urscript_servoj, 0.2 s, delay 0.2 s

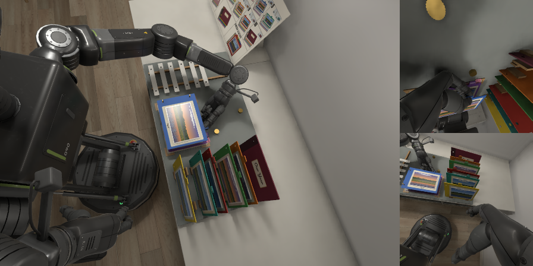R joints 131 64 -72 130 127 -102 84, 251 -189 1104, -43 22 -88, 90 -1 -44, 96, tips 15 -12 123, 23 106 124, 6 106 125, -10 40 66, -22 39 60. L joints 72 35 -65 59 122 -100 88, 496 132 861, -50 -87 4, 11 -2 99, 0, tips 14 -40 124, 24 -50 125, 5 -52 125, -10 -43 56, -22 -42 51. Torso joints 214. Base. Camera 426 -155 1592, 6 33 -94, 99 8 9
servoj([2.2935, 1.1172, -1.2583, 2.2768, 2.2153, -1.7736, 1.4609]) # right
rq_move(0) # right
set_thumb([0.015, -0.012, 0.123]) # right
set_index([0.023, 0.106, 0.124]) # right
set_middle([0.006, 0.106, 0.125]) # right
set_ring([-0.010, 0.040, 0.066]) # right
set_little([-0.022, 0.039, 0.060]) # right
servoj([1.2567, 0.6071, -1.1399, 1.0358, 2.1319, -1.7491, 1.5307]) # left
rq_move(255) # left
set_thumb([0.014, -0.040, 0.124]) # left
set_index([0.024, -0.050, 0.125]) # left
set_middle([0.005, -0.052, 0.125]) # left
set_ring([-0.010, -0.043, 0.056]) # left
set_little([-0.022, -0.042, 0.051]) # left
set_torso([0.214])
set_base([0.000, 0.000, 0.0000])

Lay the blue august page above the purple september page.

set_middle([0.005, 0.106, 0.125]) # right
set_ring([-0.010, 0.040, 0.067]) # right
set_little([-0.021, 0.038, 0.060]) # right
servoj([1.2377, 0.6102, -1.1171, 1.0291, 2.1564, -1.7462, 1.4933]) # left
set_thumb([0.017, -0.057, 0.117]) # left
set_index([0.021, -0.042, 0.122]) # left
set_middle([0.005, -0.042, 0.120]) # left
set_little([-0.021, -0.042, 0.051]) # left
